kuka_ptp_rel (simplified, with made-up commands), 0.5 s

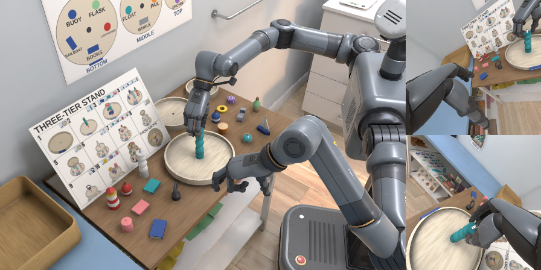R joints 89 32 -70 82 99 -58 -11, 599 122 149, 0 -1 -100, 23 97 -1, 26, tips 17 25 124, 26 69 125, 6 67 125, -13 40 67. L joints -8 72 47 129 82 -98 24, 422 435 265, 0 0 -100, -100 0 0, 96, tips 17 13 122, 29 -106 123, 6 -107 125, -13 -40 67. Torso joints 543. Base. Camera 393 1018 970, 16 -72 -68, -98 -21 0

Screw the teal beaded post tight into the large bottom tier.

R: PTP_REL {A1 -2.25, A2 -3.13, A3 5.13, A4 -4.71, A5 1.85, A6 -5.85, A7 -11.41}
R: GRIP(7.6)
R: SET_thumb({thumb_x 1.2, thumb_y 14.9, thumb_z -4.6})
R: SET_index({index_x -1.2, index_y -7.2, index_z -1.8})
R: SET_middle({middle_x 0.0, middle_y -8.0, middle_z -3.7})
R: SET_ring({ring_x 0.0, ring_y 0.0, ring_z -3.1})
L: PTP_REL {A1 0.02, A2 0.00, A3 0.11, A4 0.05, A5 0.06, A6 -0.09, A7 0.03}
SET_base({forward 0.0, left 0.0, turn_left 0.05})
